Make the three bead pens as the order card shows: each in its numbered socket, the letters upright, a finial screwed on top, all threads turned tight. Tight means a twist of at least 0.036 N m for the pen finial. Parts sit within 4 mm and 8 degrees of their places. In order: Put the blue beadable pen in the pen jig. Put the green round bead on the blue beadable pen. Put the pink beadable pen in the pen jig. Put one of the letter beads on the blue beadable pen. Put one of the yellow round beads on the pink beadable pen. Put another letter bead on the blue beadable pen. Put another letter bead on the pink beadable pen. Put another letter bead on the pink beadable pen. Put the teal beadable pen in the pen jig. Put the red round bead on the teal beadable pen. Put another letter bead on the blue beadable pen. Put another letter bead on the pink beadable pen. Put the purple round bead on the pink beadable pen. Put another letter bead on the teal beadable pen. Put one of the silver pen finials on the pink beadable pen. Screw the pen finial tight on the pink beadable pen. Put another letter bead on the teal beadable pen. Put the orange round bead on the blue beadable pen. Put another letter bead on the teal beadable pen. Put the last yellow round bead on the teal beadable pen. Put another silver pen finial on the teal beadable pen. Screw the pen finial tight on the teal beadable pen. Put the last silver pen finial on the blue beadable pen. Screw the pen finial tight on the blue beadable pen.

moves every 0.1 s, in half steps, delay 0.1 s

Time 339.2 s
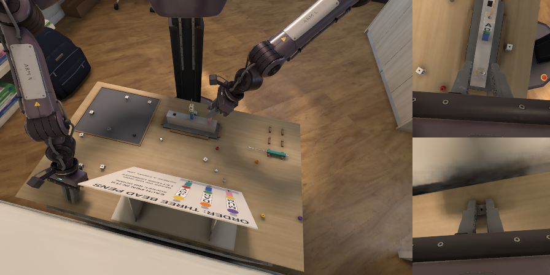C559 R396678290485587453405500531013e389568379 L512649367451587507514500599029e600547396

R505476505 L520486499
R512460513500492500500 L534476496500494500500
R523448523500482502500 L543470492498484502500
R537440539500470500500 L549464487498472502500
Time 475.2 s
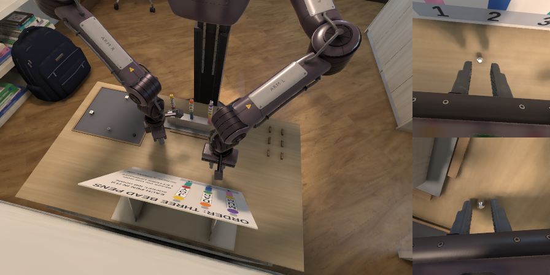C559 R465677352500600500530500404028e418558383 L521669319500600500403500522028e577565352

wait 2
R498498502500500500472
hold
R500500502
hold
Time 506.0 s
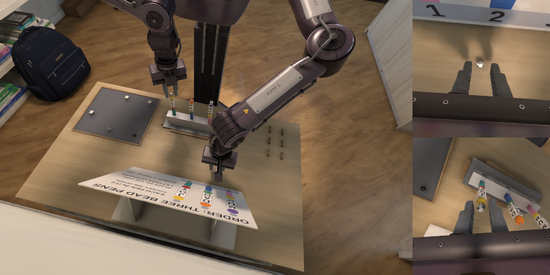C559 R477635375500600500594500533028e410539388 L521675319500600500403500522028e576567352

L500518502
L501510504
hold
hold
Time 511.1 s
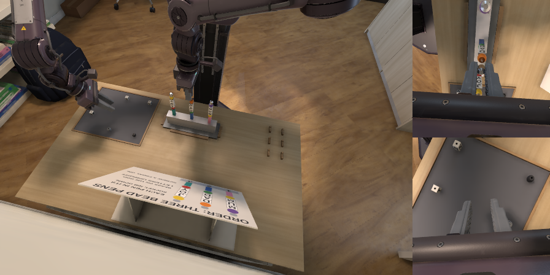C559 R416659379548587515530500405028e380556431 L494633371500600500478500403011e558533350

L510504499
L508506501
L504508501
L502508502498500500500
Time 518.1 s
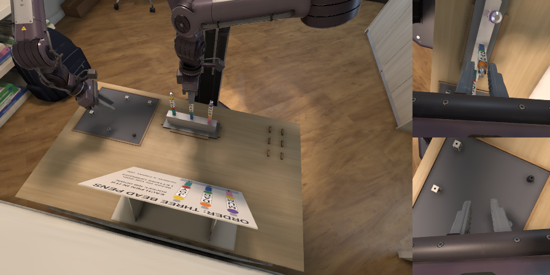C559 R416659379548587515530500405028e380556431 L496635371500600500505500400020e560536350

L502498502498404500500
L502500502500442502500
L502500502500480502500
hold
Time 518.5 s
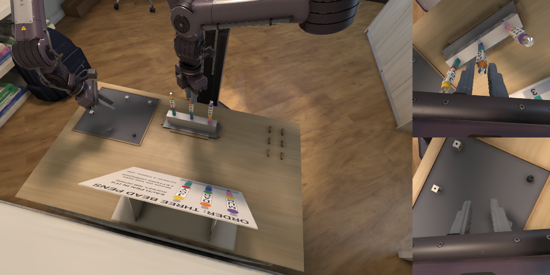C559 R416659378548587515530500404028e380556431 L496635371500600500565500424020e561540349

L502498502500502500480
hold
L502500502500500500500
hold
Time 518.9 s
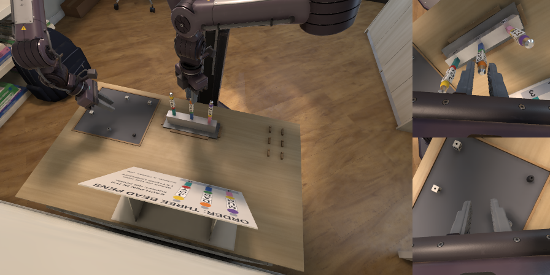C559 R416659379548587515530500405028e380556431 L496635371500600500565500424015e561540349

L502500502500508500500
L502500502500544500500e496488501
L502500502500582500500
L502500502500600500500e487476506
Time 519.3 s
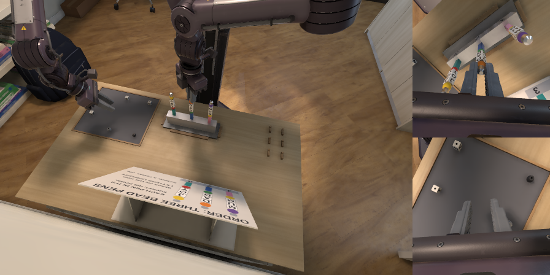C559 R416659378548587515530500405028e380556431 L496635371500600500554500416011e561539349

L504500501500602500500
L504500501500602500500
L502500502500602498500e486474504
L502500502500604498500
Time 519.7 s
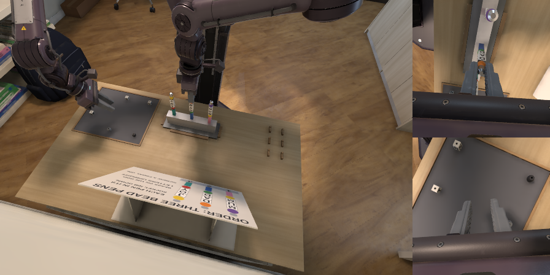C559 R416659379548587515530500404028e380556431 L496635371500600500480500402011e559534350

L502500502500604500500
L502500502500602500500e489472508
L504500499500602500500
L502500502500602500500
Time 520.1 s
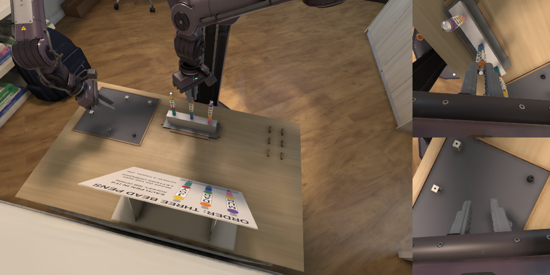C559 R416659379548587515530500405028e380556431 L496635371501600500416500445011e556528352

L502500502500602500500e485474510
L502500502500604500500
L502500502500604500500
L502500502500602500500e485476512
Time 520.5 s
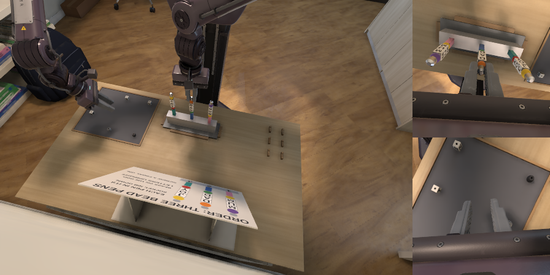C559 R416659379548587515530500405028e380556431 L496635371501600499402501521011e553522354

L504500501500602500500
L504498501500604500500e482472517
L502498500500602500500
L502500500500602500500
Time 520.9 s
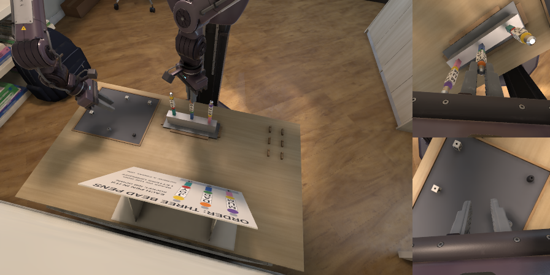C559 R416659378548587515530500405028e380556431 L496635371500600499446501584011e550516357

L502500502500602500500e478474519
L502498502500602500500
L502498502500604500500
L502500502500604500500
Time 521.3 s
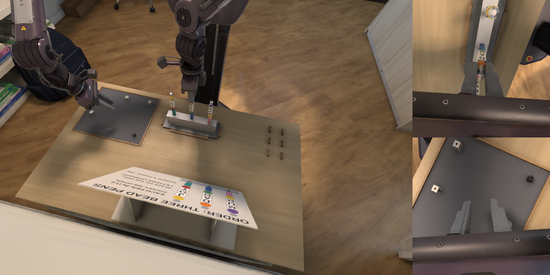C559 R416659379548587515530500405028e380556431 L496635371500600499521501598011e546510361

L502500502500602500500
L502498502500602500500e473478526
L502498502500602500500e486490514
L502498502500602500500
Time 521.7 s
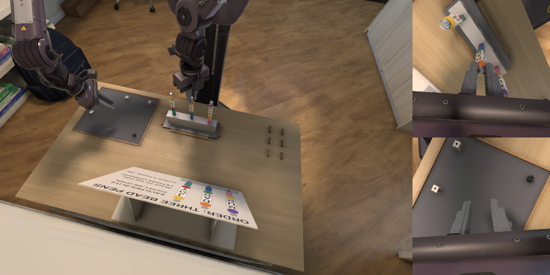C559 R416659378548587515530500405028e380556431 L496635371499600500585501553011e542505366

L502500502500596500500
L502500500500560500500
hold
L502498502
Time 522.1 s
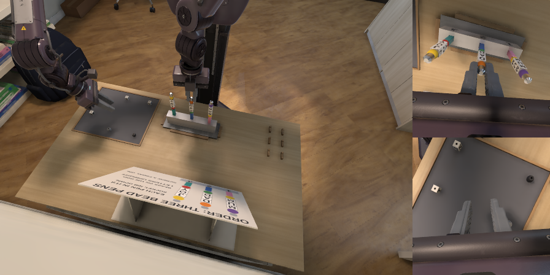C559 R416659379548587515530500405028e380556431 L496635371499600500600501492011e539503369

L504498501498500500500
hold
hold
L502500502500500500510
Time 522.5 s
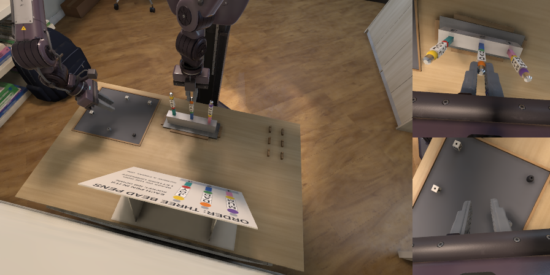C559 R416659378548587515530500405028e380556431 L496635371499600500600501491011e539502369

L502500502500500500509
hold
hold
L500498502500492500500
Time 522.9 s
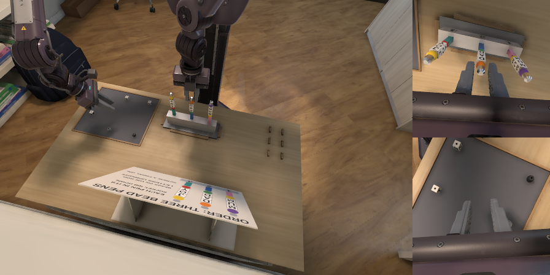C559 R416659378548587515530500405028e380556431 L496635371499600500600501491021e539502369

L500498502500456500500
L502498502500418500500
L504500499500400500500
L502500500500398502500
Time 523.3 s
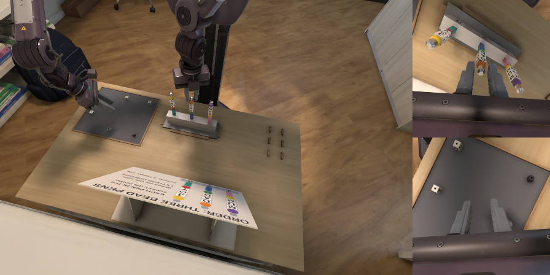C559 R416659379548587515530500404028e380556431 L496635371500600500595500532020e542504366

L502500502500398502500
L502498502498398500500
L502498502498398500500
L503500504500398500500e514524482
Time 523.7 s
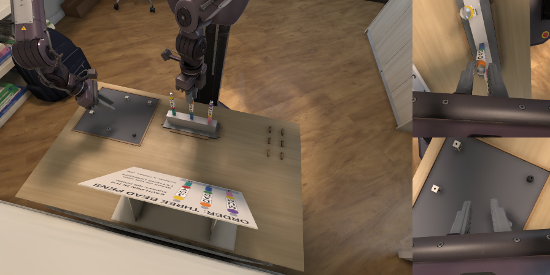C559 R416659378548587515530500405028e380556431 L496635371499600499544501590020e547510361

L502500502500396500500
L502498500500396500500
L502498502500398502500
L502500502498398500500e510526487
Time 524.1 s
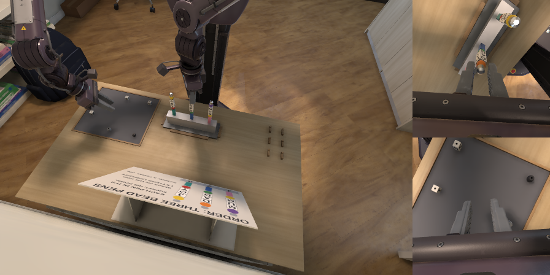C559 R416659379548587515530500405028e380556431 L496635370500600499467501594020e551516357

L502500502498398500500
L502500502500398500500
L502500502500398500500e511526489
L502498502500396500500
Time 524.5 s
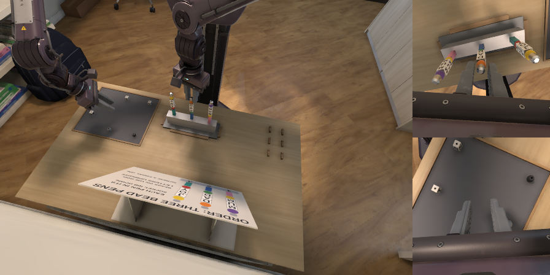C559 R416659379548587515530500404028e380556431 L496635371500600499410501543020e554523354

L502498502500396500500
L502500502498398500500e509524491
L502500502498398500500
L502498502500398502500
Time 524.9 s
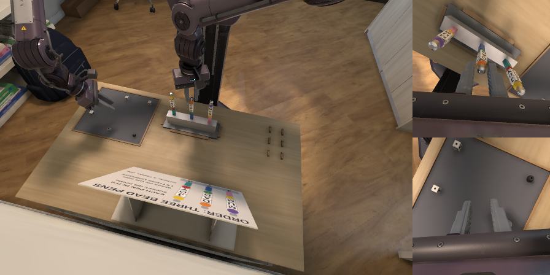C559 R416659378548587515530500405028e380556431 L496635371501600499406500466020e556528352

L502498502500396502500e507524495
L502500502500396500500
L500500502500398500500
L502500502500398500500
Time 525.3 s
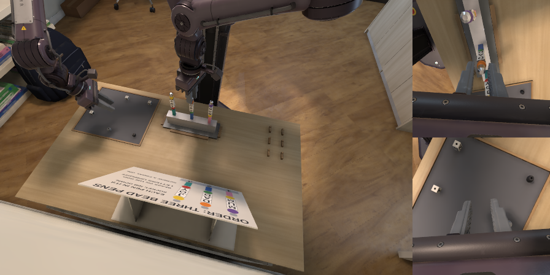C559 R416659378548587515530500405028e380556431 L496635371500600500458500409020e559534350

L502498502500398500500e504514497
L502498502500398500500e498494500
L503500504500396500500e498498500
L502500502498404500500
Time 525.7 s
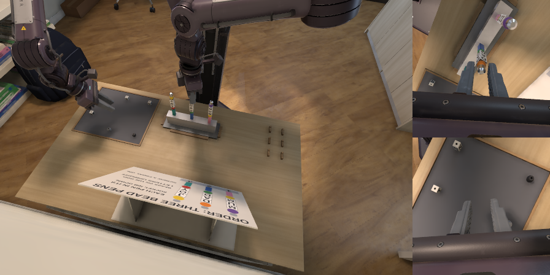C559 R416658378548587515530500405028e380556431 L496635371500600500534500406020e560536350

L502498502498442500500
L502498502500480502500
hold
L502500502500500500480
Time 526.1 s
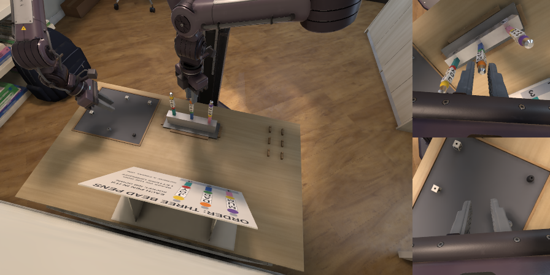C559 R416659378548587515530500405028e380556431 L496635371500600500565500424020e561538349

hold
hold
hold
hold
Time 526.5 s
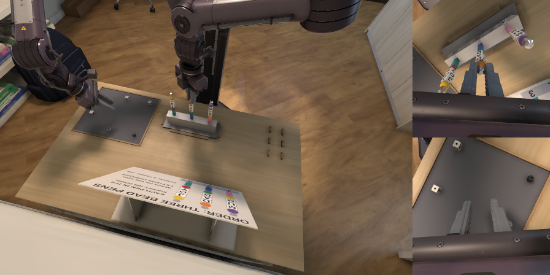C559 R416659379548587515530500405028e380556431 L496635371500600500565500424011e561539349

hold
L502498502500506500500
L502498502500544500500
L502498502500584500500e492480503
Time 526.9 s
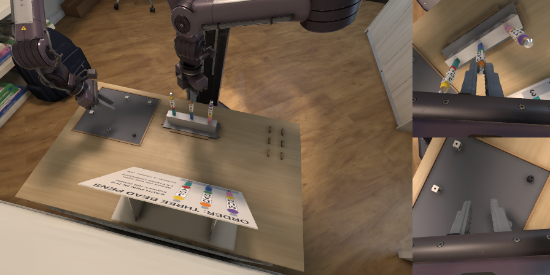C559 R416659378548587515530500405028e380556431 L496635371500600500560500420011e561538349

L502498502500600500500
L502498502500602500500e489472506
L502500502500602500500
L502500502500604500500
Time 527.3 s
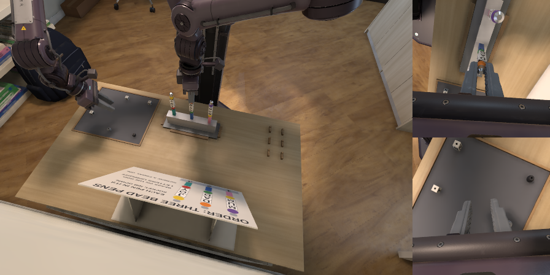C559 R416659378548587515530500405028e380556431 L496635371500600500489500401011e559533350

L502498502500604500500e487474508
L502498502500602500500
L504498501500602500500
L504498501500602500500e485472510
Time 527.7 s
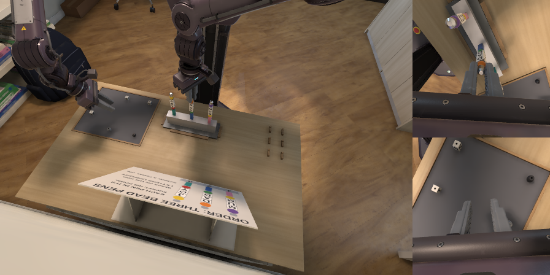C559 R416659379548587515530500405028e380556431 L496635371500600500422500438011e557528352

L502498502500602500500
L502498502500602500500
L502498502500604500500e480474515
L502500502500604500500
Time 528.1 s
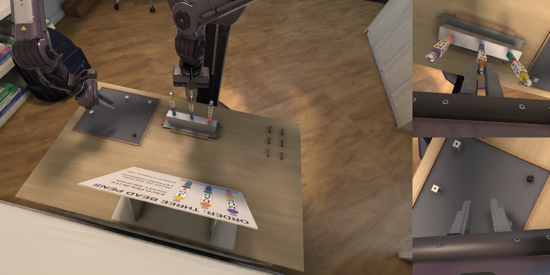C559 R416659379548587515530500405028e380556431 L496635371500600500401500511011e554522354

L502498502500602500500
L502498502498602500500
L504498499498602500500e480472517
L504498499500604500500
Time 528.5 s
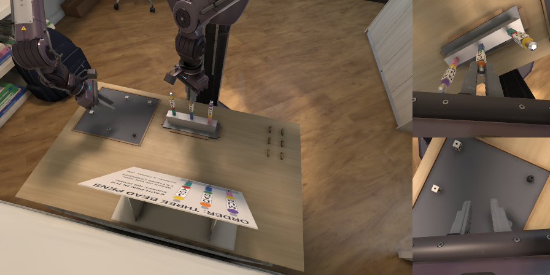C559 R416659378548587515530500404028e380556431 L496635371500600499438501578011e551516357

L502498500500604498500
L502500502500602498500
L502498502500602500500e479474523
L502498502500602500500
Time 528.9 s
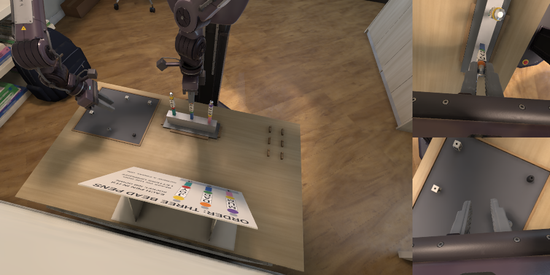C559 R416659379548587515530500405028e380556431 L496635371500600499512501599011e546511361

L502498502500602500500
L502498502500602500500
L504500501500602500500e489492510
L502500502500604500500
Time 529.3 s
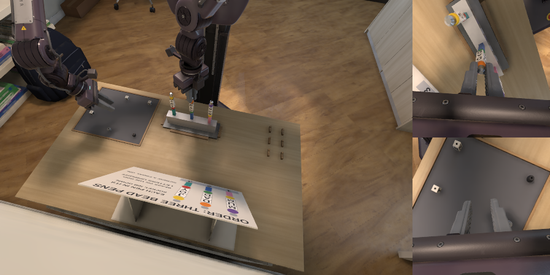C559 R416659379548587515530500404028e380556431 L496635371499600499579501562011e542505366

L502498502500604500500
L502498502500596500500
L502498502500558500500
hold
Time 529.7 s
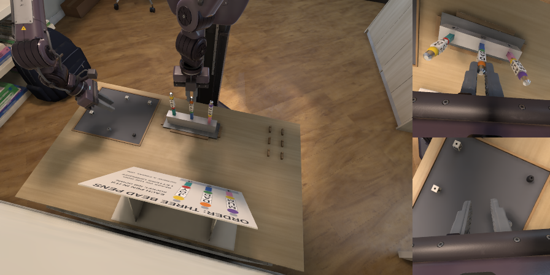C559 R416659378548587515530500405028e380556431 L496635371499600500600501494011e539502369

L502498500500502500500
hold
hold
L502500502500500500510
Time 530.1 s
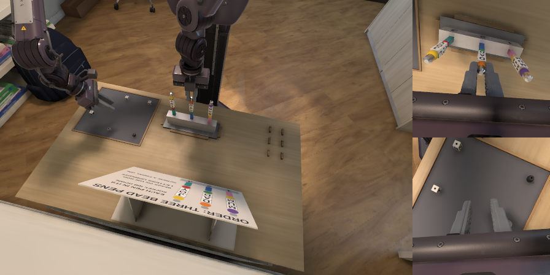C559 R416659378548587515530500404028e380556431 L496635371499600500600501491011e539502370

L502500502500500500509
hold
hold
hold
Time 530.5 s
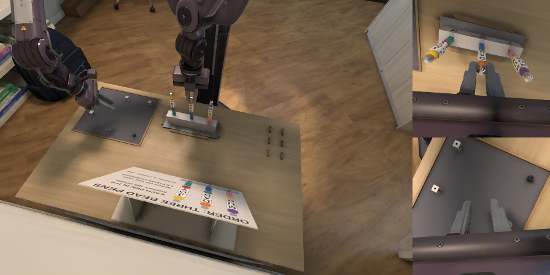C559 R416659378548587515530500405028e380556431 L496635371499600500600501491020e539502370

hold
L502498502498494500500
L502498502498456500500
L502498502500416500500
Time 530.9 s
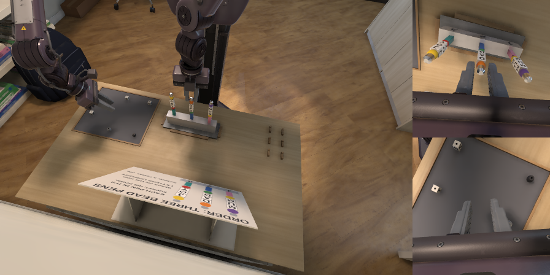C559 R416659379548587515530500405028e380556431 L496635371499600499600501497020e539502370

L502500502500400500500
L502500502500398500500
L502500502500398502500
L502498502500398502500e519524479
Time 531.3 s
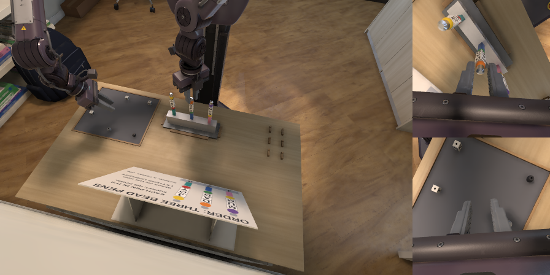C559 R416659378548587515530500404028e380556431 L496635371500600500575501566020e543507364

L502498502500398500500
L502498502498396500500
L502500502498396500500
L502500502500398500500e514526482
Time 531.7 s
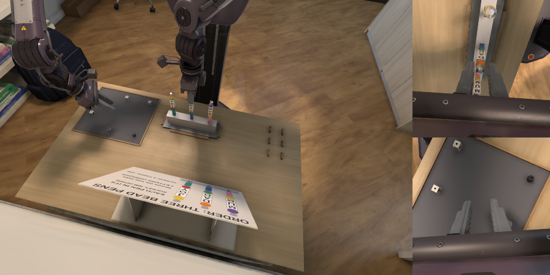C559 R416659379548587515530500405028e380556431 L496635371500600499506501600020e548512360

L502500500500398500500
L502498502498398500500
L503500504498396500500e512526486
L502500502500396502500
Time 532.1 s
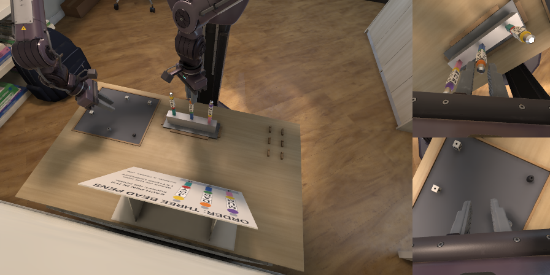C559 R416659378548587515530500405028e380556431 L496635371500600499433501574020e551518356

L502498502500398502500
L504498501500398500500e511526489
L502500502500398500500
L500500502500398500500
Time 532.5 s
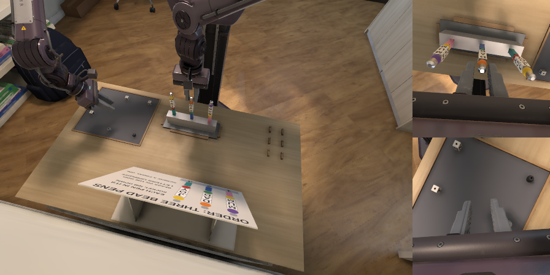C559 R416658378548587515530500404028e380556431 L496635371500600499400500505020e555524353

L502500502500396500500e507524493
L502498502498396500500
L502498502498398500500
L502500502500398500500
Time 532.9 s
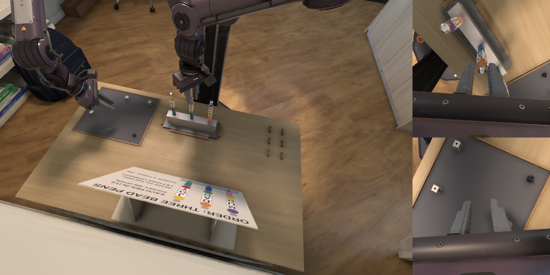C559 R416659379548587515530500405028e380556431 L496635371500600499426500433020e557529351

L502500502500398502500e507524495
L502498502500396502500
L502498502500398500500
L502500502500398500500e502508498
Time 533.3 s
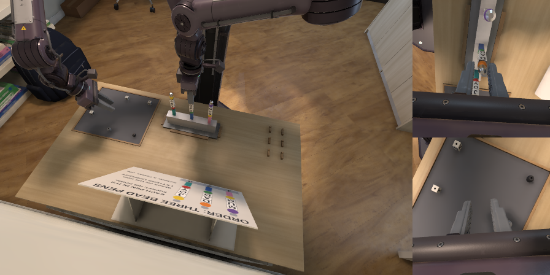C559 R416659378548587515530500405028e380556431 L496635371500600500496500400020e560535350

L500500502500398500500e496492501
L500498502500404500500
L502498502500440500500
hold
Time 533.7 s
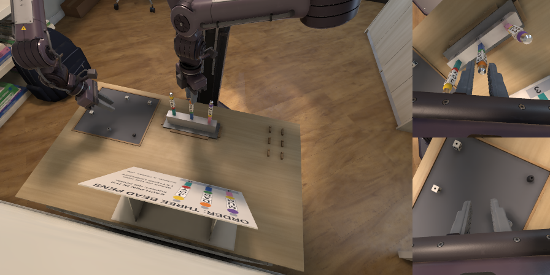C559 R416659379548587515530500405028e380556431 L496635371500600500563500422020e560537350

hold
L502500502500500500492
hold
L502498502500500500492
L502498502
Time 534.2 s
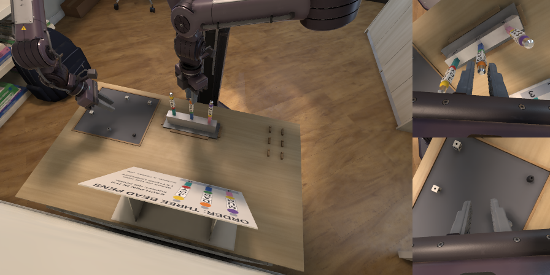C559 R416659379548587515530500405028e380556431 L496635371500600500566500425019e560538349

L502500502498500502495
hold
L502498502500500500495
L502498502
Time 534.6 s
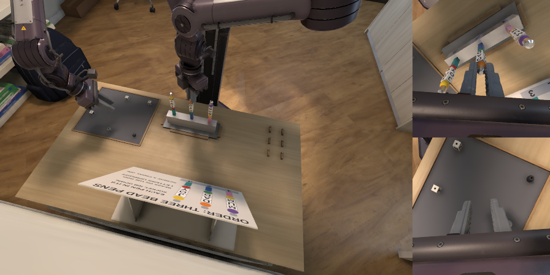C559 R416659378548587515530500405028e380556431 L496635371499600500566500425012e561538349

L502498502500508500500
L502500502500544500500e492484503
L502500502500582500500
L502498502500600500500
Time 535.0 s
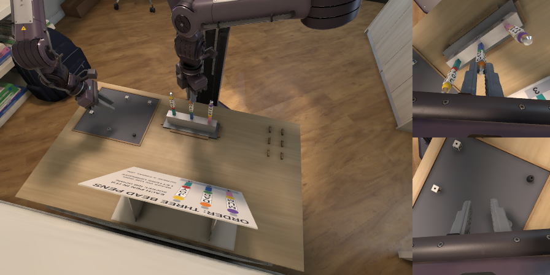C559 R416659378548587515530500405028e380556431 L496635371500600500554500416011e560536350

L504498501500604500500
L504498501500602498500e487472506
L502498502500602500500
L500498502500604500500
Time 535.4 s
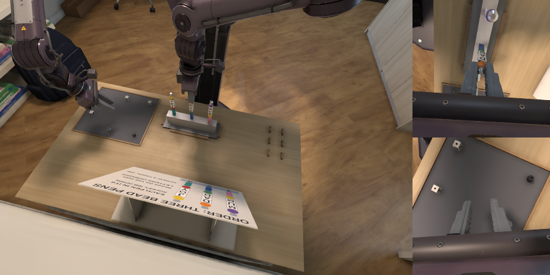C559 R416659378548587515530500404028e380556431 L496635371500600500480500402011e558531351

L502498502500602500500e485472510
L502498502500602500500
L502498502500602500500
L502498502500604500500e485472510
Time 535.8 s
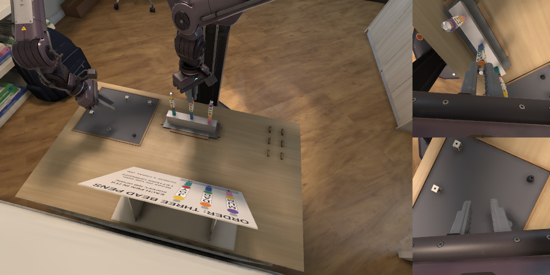C559 R416659379548587515530500405028e380556431 L496635371501600500416500445011e555525353

L502500500500604500500
L502500500500602500500
L504498501500602500500e482472517
L504498501500604500500
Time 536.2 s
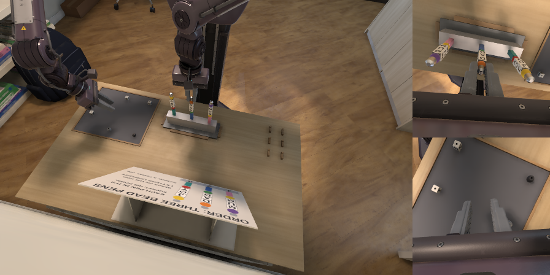C559 R416659379548587515530500405028e380556431 L496635371500600499402501521011e552520355

L502498502500602500500
L502498502500602500500
L502498502500602500500e480474519
L502498502500602500500
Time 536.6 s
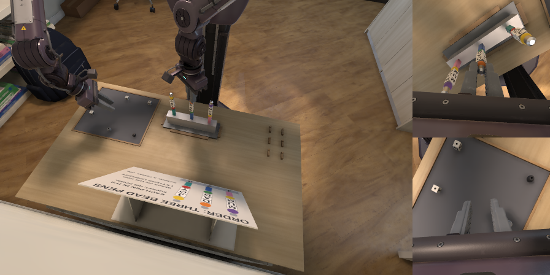C559 R416659379548587515530500404028e380556431 L496635371500600499446501584011e549514358

L502498502500604500500
L504498499500604500500e477474523
L504498499500604500500
L502498502500602500500
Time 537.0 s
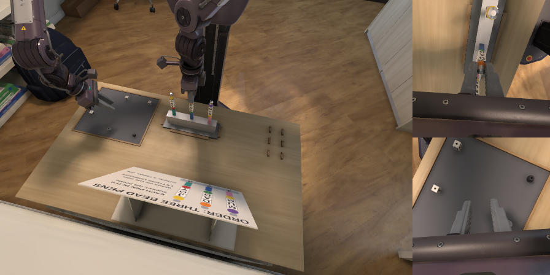C559 R416659379548587515530500405028e380556431 L496635371500600500522500598012e544508363

L502498502500602500500e487490512
L502498502500604500500e493496505
L502498502500604500500e501504496
L502498502500602500500
